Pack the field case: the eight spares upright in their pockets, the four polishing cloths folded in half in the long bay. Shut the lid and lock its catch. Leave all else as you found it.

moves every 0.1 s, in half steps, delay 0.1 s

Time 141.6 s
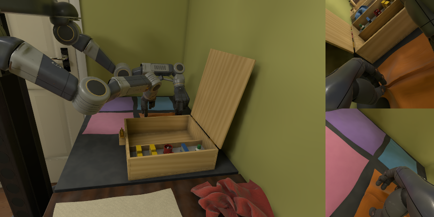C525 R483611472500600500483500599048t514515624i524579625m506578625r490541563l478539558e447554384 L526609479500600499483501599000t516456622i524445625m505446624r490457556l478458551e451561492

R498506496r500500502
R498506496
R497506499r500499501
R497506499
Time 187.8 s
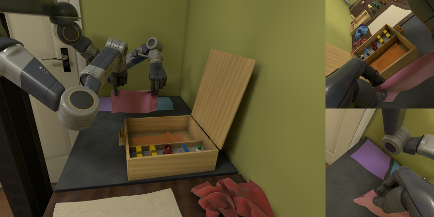C525 R452575456500600500481500598000t515538625i516552626m506545563r490543556l478541551e447555362 L496577462499600500482499598000t515466624i524452625m506452625r490457556l478459551e435567511

R555486489499498498500 L556486491499498498500
R555486489 L556486491
R554486487500498500500 L554488487502498499500
R552486482502498499500 L552488482
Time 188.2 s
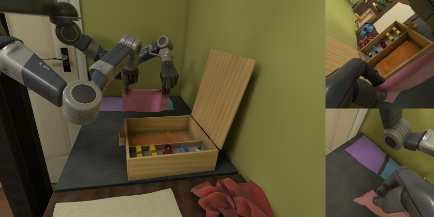C525 R464572454500600499480501598000t515538625i516552626m506545563r490543556l478541551e449551362 L509574461500600500481500598000t515466624i524452625m506452625r490457556l478459551e444560509

R540488465 L540490468
R529492451e498492470 L527492452499498498500
R518496443 L517494442
R513498439 L511496440
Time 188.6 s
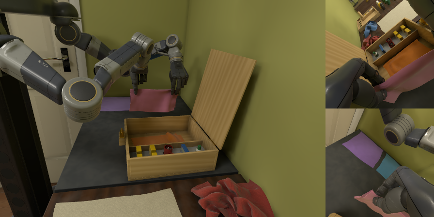C525 R474570447500600500479500598000t515538625i516552626m506545563r490543556l478541551e450548359 L518572454500600500480500598000t515466624i524452625m506452625r490457556l478459551e452554504

R510498438 L509498439e522484473
R510500441 L510500441
R510508445 L510510445
R507520453 L507522453
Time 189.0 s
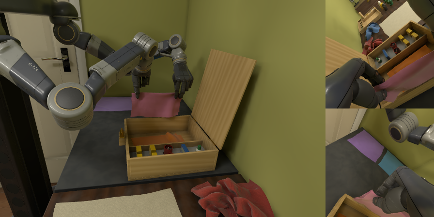C525 R477570434500600500480500598000t515538625i516552626m506545563r490543556l478541551e447550351 L521572441500600500479500598000t515466624i524452625m506452625r490457556l478459551e456551498

R503540471 L502538474
R499554494498500501500 L499552494
R497558511e488520504 L496558509
R494554519e492518506 L494554519
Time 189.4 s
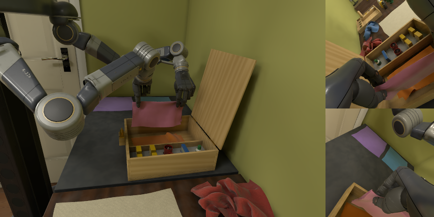C525 R479578428500600500480500598000t515538625i516552626m506545563r490543556l478541551e442555348 L522580434500600500479500598000t515466624i524452625m506452625r490457556l478459551e456553494

R494542519 L494542519
R494528514 L495530512
R495514507 L497514506
hold
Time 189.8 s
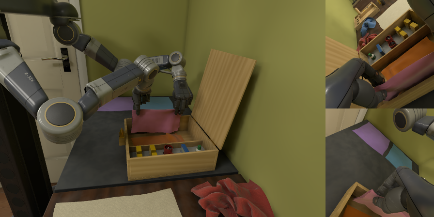C525 R478588431500600500479500598000t515538625i516552626m506545563r490543556l478541551e441558349 L522590438500600500479500598000t515466624i524452625m506452625r490457556l478459551e452558495

hold
hold
hold
hold
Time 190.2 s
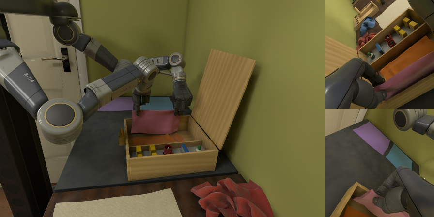C525 R478589432500600500480500598000t515538625i516552626m506545563r490543556l478541551e441559349 L522591438500600500479500598000t515466624i524452625m506452625r490457556l478459551e452559495

R498498501
hold
hold
hold
R498504496 L499504498
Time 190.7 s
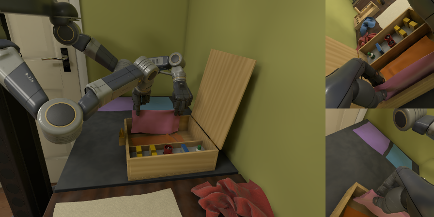C525 R478588432500600500480500598000t515538625i516552626m506545563r490543556l478541551e441558350 L522591438500600500479500598000t515466624i524452625m506452625r490457556l478459551e452559495

R498510492 L500510496
R499516485 L499516489
R501516477 L501516484
R504514473 L502514478
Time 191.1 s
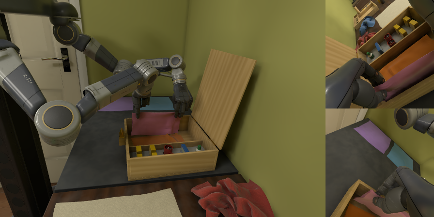C525 R478591430500600500479500598000t515538625i516552626m506545563r490543556l478541551e439560349 L522593437500600500479500598000t515466624i524452625m506452625r490457556l478459551e452559495

R503510471 L505508475
R503510471 L503508476
R503510471 L503508476
R504512473 L503510476
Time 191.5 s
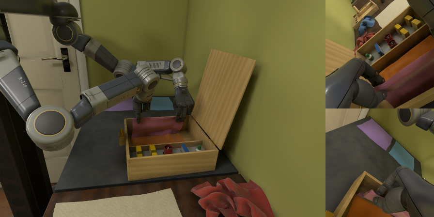C525 R479594423500600500479500598000t515538625i516552626m506545563r490543556l478541551e437561346 L523596431500600500479500598000t515466624i524452625m506452625r490457556l478459551e453559491

R504514473 L503512476
R504516473 L502514478
R503518476 L502514478
R501520477 L501516481
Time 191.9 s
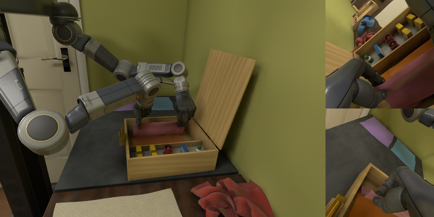C525 R481597417500600500480500598000t515538625i516552626m506545563r490543556l478541551e434563343 L524599426500600500479500598000t515466624i524452625m506452625r490457556l478459551e454558488

R501520477e492500489 L501516481
R502520478 L501518481
R503522480 L501518481
R501524481 L501520484
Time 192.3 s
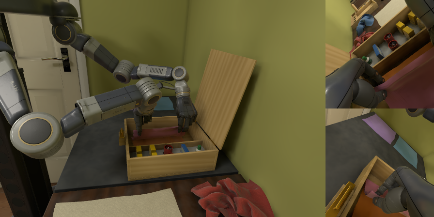C525 R481602413500600500480500598000t515538625i516552626m506545563r490543556l478541551e432564341 L525603422500600500479500598000t515466624i524452625m506452625r490457556l478459551e455558484

R502524483 L502520486
R502526486 L501522488
R501526488 L500522491
R500522491 L499518494
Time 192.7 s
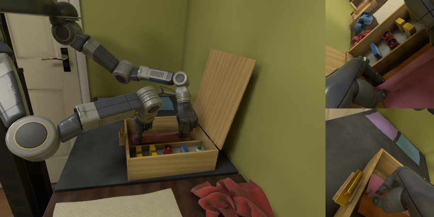C525 R482608409500600500480500598000t515538625i516552626m506545563r490543556l478541551e429565341 L526608419500600500479500598000t515466624i524452625m506452625r490457556l478459551e455557481

R499514494 L498512496
R498506496 L499506498
hold
hold
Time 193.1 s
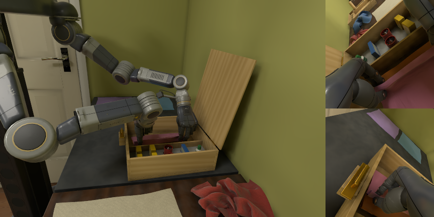C525 R483611408500600500480500598000t515538625i516552626m506545563r490543556l478541551e428567341 L526611418500600500479500598000t515466624i524452625m506452625r490457556l478459551e455558479

hold
Rt502517494i503484494m500500501r500500501 Lt501489496i498505498m500503497r500500501l500500501
Rt501506497i501495497m500499505r500499502l500500502 Lt501496499i500496501m501495500r500501504l501502502
Rt500495499i499509499m500499509r500499505l501498507 Lt500503500i500486501m501486500r500502508l501502505
Rt499491500i497514500m500501508r500498505l500499505 Lt500507501i501482502m500484501r500501505l501502507
Rt500491500i498516499m500500506r500499504l500499503 Li500485500m500487501l500501506
